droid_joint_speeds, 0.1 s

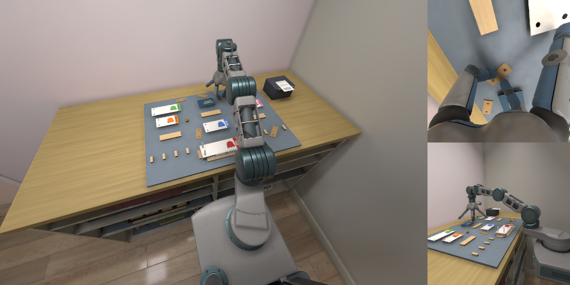R joints 23 -16 54 36 1 90 -127, 728 -123 994, 0 0 -100, -49 87 0, 15, tips 0 -17 157, 124 0 138, 0 17 158, -124 0 138. Torso joints 581. Base. Head -17 53. Camera 11 141 1544, 58 -17 -80, -29 -96 0

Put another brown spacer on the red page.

[-0.13, 0.15, -0.04, 0.16, 0.04, -0.11, -0.07, 0.91, 0.000, 0.000, 0.000, 0.000, 0.000, 0.000, 0.000, 0.000, 0.000, 0.000, 0.000, 0.000, 0.001, 0.000, 0.000, 0.00, 0.00, 0.00]
